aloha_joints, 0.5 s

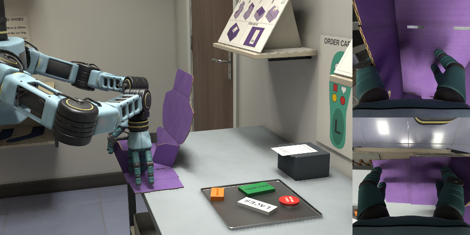R joints 62 49 -75 110 -111 92 148, 442 -193 824, -1 -5 -100, -1 100 -5, 112, tips 19 -66 131, 19 66 131, -19 64 131, -19 -66 131. L joints 66 22 -78 91 -102 96 68, 433 45 827, -19 0 -98, 98 2 -19, 94, tips 19 54 132, 19 -56 131, -19 -55 131, -19 53 132. Torso joints 658. Base. Camera 241 -1521 1326, 22 94 -24, 97 -24 -3
[1.160, 0.386, -1.369, 1.583, -1.783, 1.679, 1.183, 0.84, 0.019, 0.054, 0.132, 0.019, -0.056, 0.131, -0.019, -0.055, 0.131, -0.019, 0.053, 0.132, 1.085, 0.862, -1.314, 1.922, -1.933, 1.604, 2.579, 1.00, 0.019, -0.066, 0.131, 0.019, 0.066, 0.131, -0.019, 0.064, 0.131, -0.019, -0.066, 0.131, 0.658, 0.000, 0.000, 0.000]

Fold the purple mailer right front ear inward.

[1.151, 0.377, -1.374, 1.556, -1.779, 1.676, 1.167, 0.79, 0.019, 0.053, 0.132, 0.019, -0.050, 0.132, -0.019, -0.051, 0.132, -0.019, 0.051, 0.132, 1.098, 0.665, -1.336, 1.869, -1.971, 1.654, 2.709, 1.00, 0.019, -0.065, 0.131, 0.019, 0.068, 0.130, -0.019, 0.066, 0.131, -0.019, -0.065, 0.131, 0.657, 0.000, 0.000, 0.000]
